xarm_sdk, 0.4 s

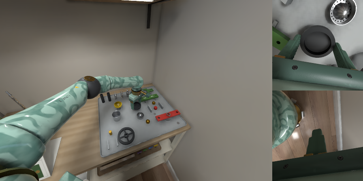R 151 -290 465, 19 -5 -98, 66 -73 17, 0. L 601 196 894, -1 0 -100, -94 35 1, 75. Base. Head 20 38. Camera 137 28 1418, 74 27 -62, 34 -94 0
right.set_servo_cartesian([151.0, -289.7, 465.4, 170.4, -6.4, 43.1])
right.set_gripper_position(0)
left.set_servo_cartesian([600.8, 195.8, 893.7, 179.5, 0.0, -110.3])
left.set_gripper_position(577)
base.move(0.0, 0.0, 0.0)
head.move(20.0, 37.9)

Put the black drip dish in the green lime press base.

right.set_servo_cartesian([150.8, -289.6, 465.8, 170.4, -6.4, 43.1])
left.set_servo_cartesian([576.4, 273.8, 944.8, 179.4, -0.2, -107.1])
left.set_gripper_position(558)
base.move(0.1, -0.1, 0.0)
